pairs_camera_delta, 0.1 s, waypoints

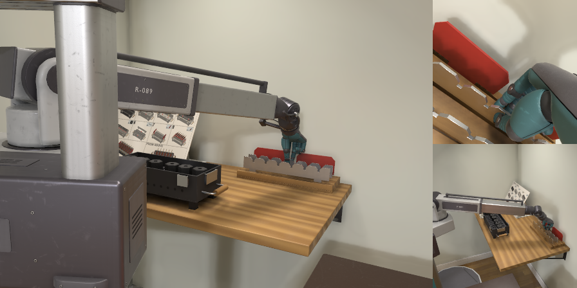R 263 62 1488, -3 98 20, 46 -17 87, 0, tips 15 40 122, 24 54 121, 5 54 123, -8 29 73, -17 30 64. Base. Camera 427, 3 -98 -20

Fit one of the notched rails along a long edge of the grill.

position x=+0 y=+0 z=+0 rotation rx=+0.3 ry=+0.0 rz=+0.4 grip=+1 thumb thumb_x=+2 thumb_y=+14 thumb_z=-6 index index_x=-2 index_y=-5 index_z=-1 middle middle_x=+0 middle_y=-8 middle_z=-3 ring ring_x=+0 ring_y=-1 ring_z=-3 little little_x=+1 little_y=-1 little_z=-2 | base forward=+0 left=+0 turn_left=+0.0
